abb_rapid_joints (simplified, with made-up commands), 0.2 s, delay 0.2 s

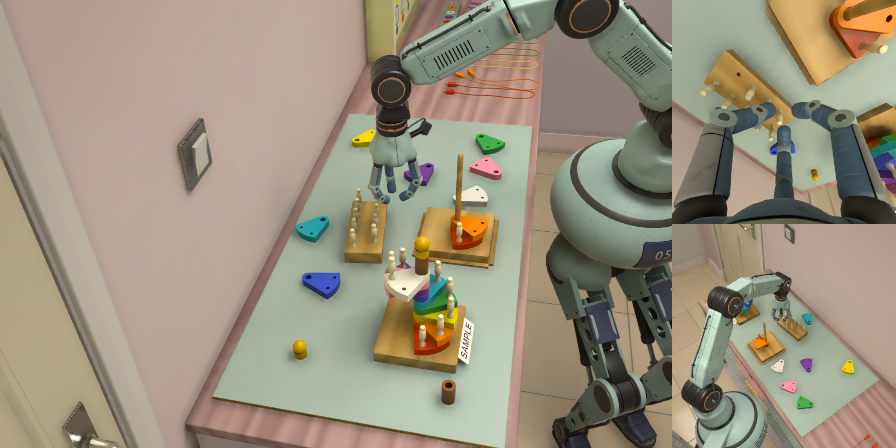R joints 105 40 80 11 63 -99, -160 -566 141, 1 1 -100, 98 -19 0, 24, tips 0 -19 146, 16 9 145, -19 11 145. Torso joints 205. Base. Camera 905 -1017 978, -75 23 -62, 34 94 -7
MoveAbsJ [104.6,40.1,80.4,11.4,63.2,-99.4], v10, fine, tool0;
g_MoveTo 24.1;
Set_thumb [0.0,-19.4,145.6];
Set_index [16.2,9.4,145.3];
Set_middle [-19.0,11.1,145.4];
Set_torso [205.3];
Set_base [0.0,0.0,0.0];

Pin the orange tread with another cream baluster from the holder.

MoveAbsJ [108.2,46.7,74.0,10.8,62.9,-103.9], v150, fine, tool0;
g_MoveTo 29.9;
Set_thumb [0.0,-23.0,146.5];
Set_index [20.1,11.8,146.8];
Set_middle [-19.9,11.7,146.2];
Set_base [0.2,-0.1,0.0];
